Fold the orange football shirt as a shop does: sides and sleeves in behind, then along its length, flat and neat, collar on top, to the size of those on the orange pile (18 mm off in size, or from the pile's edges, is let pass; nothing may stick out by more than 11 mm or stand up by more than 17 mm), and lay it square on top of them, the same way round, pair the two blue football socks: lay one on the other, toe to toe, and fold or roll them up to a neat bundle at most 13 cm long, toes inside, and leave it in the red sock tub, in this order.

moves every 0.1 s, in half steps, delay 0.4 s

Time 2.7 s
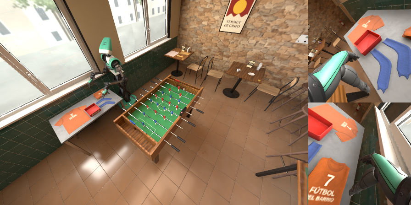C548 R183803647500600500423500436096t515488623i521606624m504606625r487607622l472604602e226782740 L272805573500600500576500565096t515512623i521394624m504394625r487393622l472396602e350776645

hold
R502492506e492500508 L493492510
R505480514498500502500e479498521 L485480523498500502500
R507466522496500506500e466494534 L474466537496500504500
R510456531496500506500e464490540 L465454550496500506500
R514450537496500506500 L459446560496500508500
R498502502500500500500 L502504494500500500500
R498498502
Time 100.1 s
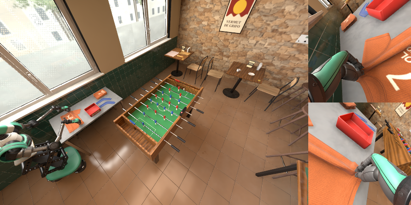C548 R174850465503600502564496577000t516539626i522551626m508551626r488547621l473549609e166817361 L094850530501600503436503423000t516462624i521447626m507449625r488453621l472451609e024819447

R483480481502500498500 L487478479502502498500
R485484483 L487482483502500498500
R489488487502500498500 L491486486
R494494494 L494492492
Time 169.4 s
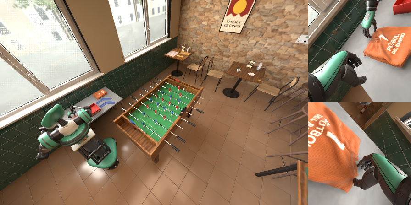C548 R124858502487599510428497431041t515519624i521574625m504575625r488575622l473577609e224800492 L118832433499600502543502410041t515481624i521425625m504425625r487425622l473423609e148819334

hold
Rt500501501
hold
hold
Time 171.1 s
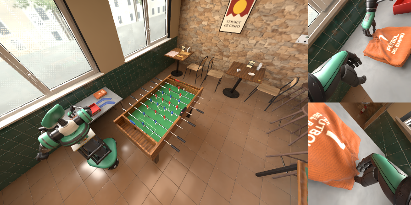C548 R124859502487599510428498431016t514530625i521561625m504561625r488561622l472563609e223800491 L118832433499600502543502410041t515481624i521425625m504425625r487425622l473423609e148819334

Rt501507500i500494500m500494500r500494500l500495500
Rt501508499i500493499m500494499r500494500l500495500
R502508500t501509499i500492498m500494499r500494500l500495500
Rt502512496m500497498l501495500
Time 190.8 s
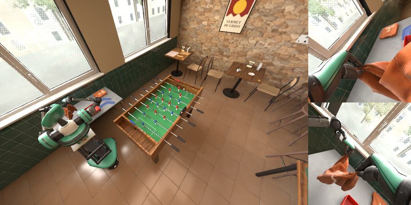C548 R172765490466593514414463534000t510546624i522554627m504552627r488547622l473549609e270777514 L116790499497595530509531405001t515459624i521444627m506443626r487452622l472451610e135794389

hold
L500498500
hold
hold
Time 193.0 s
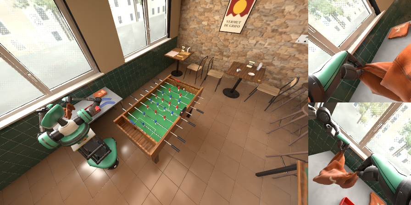C548 R171761494462591518417458537000t510546624i522554627m504552627r488547622l473549609e270776514 L111782492490593535520537409001t515459624i521444627m506442626r487452622l472451610e133795384

R497488514504508506500 L484466459508482502500
R497488516504508508500 L484466457508482502500
R497488516504508508500 L484466455508480504500
R497488518504508506500 L486466453510480505500
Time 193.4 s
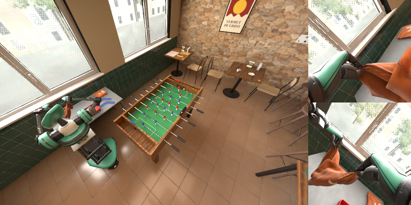C548 R171758497459588522421453540000t510546624i522554627m504552627r488547622l473549609e269776514 L107774484484590540531543415001t515459624i521444627m506442626r487452622l472451610e131795379

R497490518504508506500 L486468453510480505500
R497492518504508506500 L486472453508480502500
R495492520504508508500 L486472453508480502500
R495492520504506506500 L488474451506482504500
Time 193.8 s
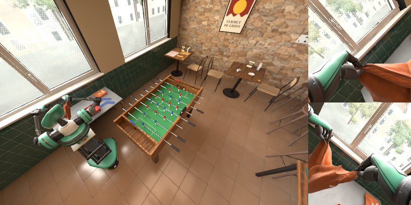C548 R170756500456586527426448544000t510546624i522554627m504552627r488547622l473549609e270776514 L103767475475587543541550424001t514459624i521444627m506442626r487452622l472451610e130796373

R497494520504506504500 L490474451506484504500
R497494520504506504500 L492476452504486504500
R495494520504504504500 L493478450504486504500
R495494520504504504500 L495480450504486504500
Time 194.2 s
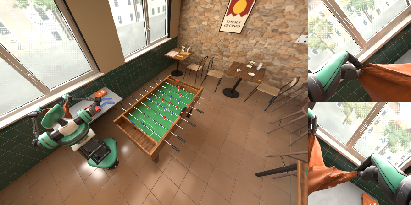C548 R169754505453583531431444546000t510545624i522554627m504552627r488547622l473549609e270776514 L100761464467583544550555433001t514459624i521444627m506442626r487452622l472451610e129797367

R495494518504506504500 L496480452504486504500
R495496518502506504500 L498482454502488504500
R493496518502504504500 L498484456502488504500
R495496518502504504500 L498486458502488504500
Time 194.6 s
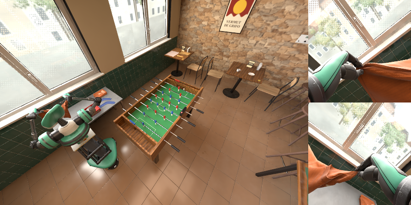C548 R167753509452580535435441547000t510545624i522554627m504552627r488547622l473549609e270777514 L098756453460581544555559441001t514459624i521444627m506442626r487452622l472451610e128797362

R495498516502504502500 L500488460502490502500
R497498514502504502500 L502490464502490502500
R497498512504502502500 L502492468502492502500t507460476e497496476
R497498510502502502500e504496500 L499492472502494502500
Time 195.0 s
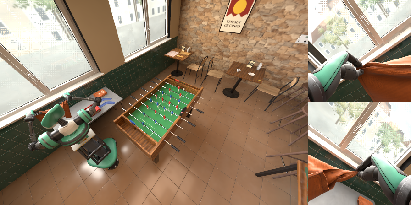C548 R166752513451579538438438548000t510545624i522554627m504552627r488547622l473549609e270777514 L098753445454579542558562447001t514459624i521444627m506442626r487452622l472451610e128797358

R498498508502502502500 L501494478502494502500
L501496486
R500502502
hold
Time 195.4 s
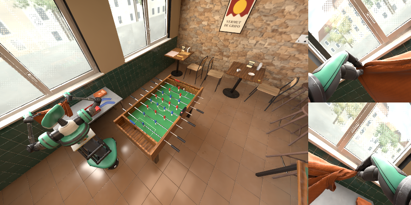C548 R165752516451577540440437549000t510545624i522554626m504552627r488547622l473549609e270777514 L098751437450577540560564452001t514459624i521444627m506442626r487452622l472451610e128796352

hold
hold
hold
hold
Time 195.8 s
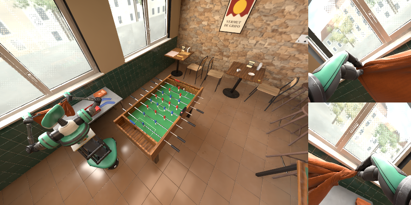C548 R165752517451577541441436548000t510545624i522554626m504552627r488547622l473549609e270777513 L098751435449576539561565454001t514459624i521444627m506442626r487452622l472451610e128796350

hold
hold
hold
hold
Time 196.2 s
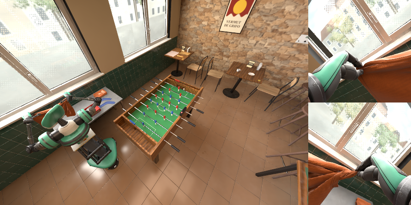C548 R165752517451577541441436548000t510545624i522554626m504552627r488547622l473549609e270777513 L098751435449576539561564454001t514459624i521444627m506442626r487452622l472451610e128796350

hold
hold
hold
hold
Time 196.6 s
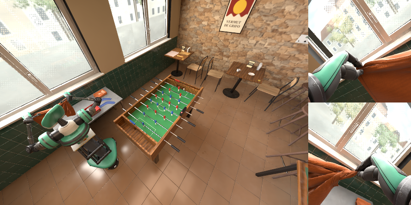C548 R165752517451577541441436548000t510545624i522554626m504552627r488547622l473549609e270777513 L098751435449576539561564454001t514459624i521444627m506442626r487452622l472451610e128796351

hold
hold
hold
hold
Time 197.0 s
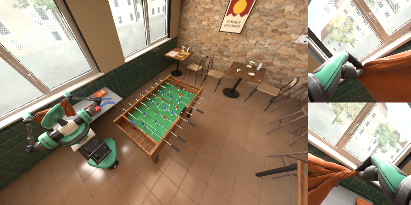C548 R165752517451577541441436548000t510545624i522554626m504552627r488547622l473549609e270777513 L098751435449576539561564454001t514459624i521444627m506442626r487452622l472451610e128796351

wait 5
B499501499
B498503497
B495508493
B492513489
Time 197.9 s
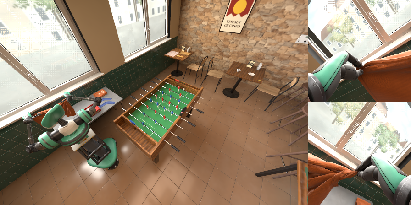C548 R165752517451577541441436548000t510545624i522554626m504552627r488547622l473549609e270777513 L098751435449576539561564454001t514459624i521444627m506442626r487452622l472451610e128796351

R500496494 B489517485
B487521481
B485525478
B482529474
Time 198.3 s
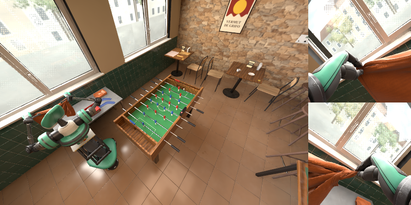C548 R167752515451577542442436550000t510545624i522554626m504552627r488547622l473549609e272777509 L098751435450577540560564452001t514459624i521444627m506442626r487452622l472451610e127796349

B480532471
B478535468
B477538466
B475541463
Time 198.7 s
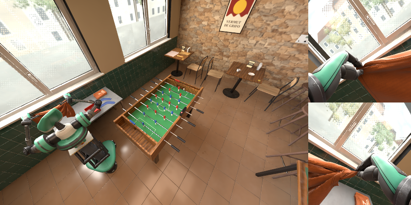C548 R172752508454577545444436553000t510545624i522554626m504552627r488547622l473549609e276777499 L099751432452576543557564449001t514459624i521444627m506442626r487452622l472451610e124796346

B474544461
B473546460
B472547459
B472548457
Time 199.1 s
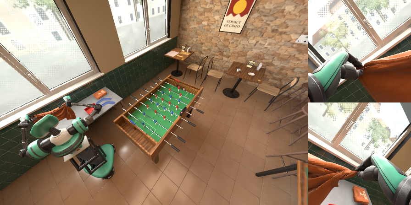C548 R182752494459577549451436559000t510545624i522553626m504552627r488547622l473549609e285777472 L101751426457576548551564443001t514459624i521444627m506442626r487452622l472451610e115796338

B471548456
B471549457
B471548457
B472548458
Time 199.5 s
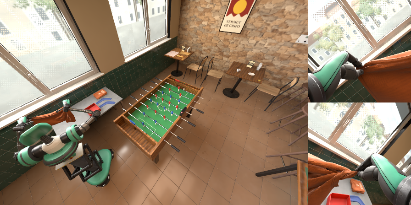C548 R190752480465577554457436563000t510545624i522553626m504552627r488547622l473549609e289777450 L102751421462576552545564438001t514459624i521444627m506442626r487452622l472451610e108796332

B472547459
B473545460
B474543461
B476541463
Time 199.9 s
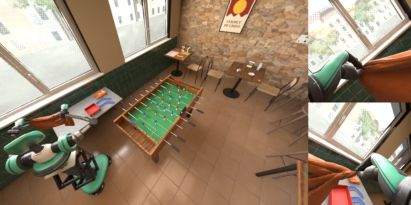C548 R198752459473577558467436569000t510545624i522553626m504552627r488547622l473549609e292777411 L102751413470576557536564432001t514459624i521444627m506442626r487452622l472451610e094796324

B477538466
B479535469
B480532472
B482528475
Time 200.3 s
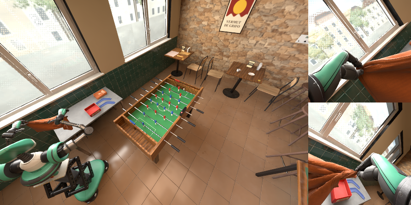C548 R202752444479577561474436572000t510545624i522553626m504552627r488547622l473549609e291777390 L102751408476576560528565429001t514459624i521444627m506442626r487452622l472451610e086796321

B485524478
B488520481
B490516485
B492512490
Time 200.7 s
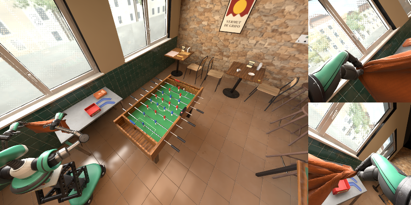C548 R204752428485577563481436574000t510545624i522553626m504552627r488547622l473549609e287777363 L101751403483576562521564427001t514459624i521444627m506442626r487452622l472451610e075796318

B495507494
B498503496
B500505493
B501513484
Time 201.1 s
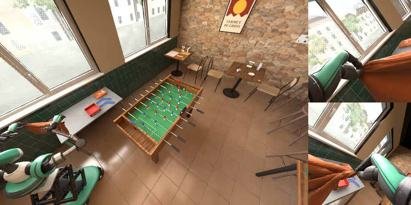C548 R205752422488577563484436575000t510545624i522553626m504552627r488547622l473549609e285777354 L101751401485576563518564426001t514459624i521444627m506442626r487452622l472451610e071796317

B503523472
R490496497500500500500 B504533460
B504541449
B505548440
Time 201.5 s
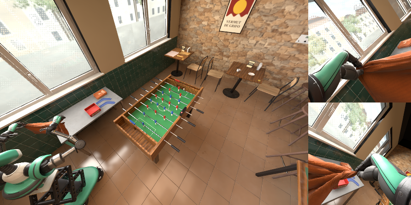C548 R207752420489577563487436576000t510545624i522553626m504552627r488547622l473549609e283777349 L102750403487576563516564425001t514459624i521444627m506442626r487452622l472451610e069796319

B507553433
B508557427
B509560423
B509562421
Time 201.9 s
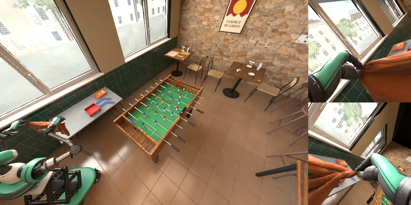C548 R209752415497577564496436577000t510545624i522553626m504552627r488547622l473549609e278777338 L103751410495576564507564424001t514459624i521444627m506442626r487452622l472451610e062796329

B509562421
B509561423
B508558428
B507553433
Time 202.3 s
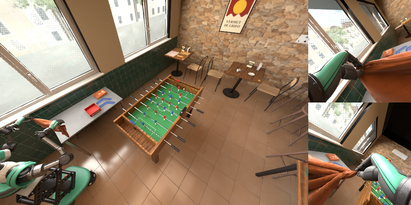C548 R214752405513577563515436575000t510545624i522553626m504552627r488547622l473549609e260777310 L110751426511576564488564425001t515459624i521444627m506442626r487452622l472451610e049796360

B506546441
B505539450
B503531460
B502523471
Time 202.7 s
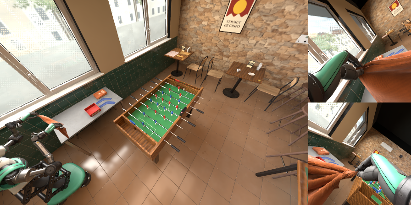C548 R215752395526577559531436570000t510545624i522553626m504552627r488547622l473549609e240777292 L118751438524576560472564429001t515459624i521444627m506442626r487452622l472451610e045796386

B501513483
B501506494
B504509497
B509520493
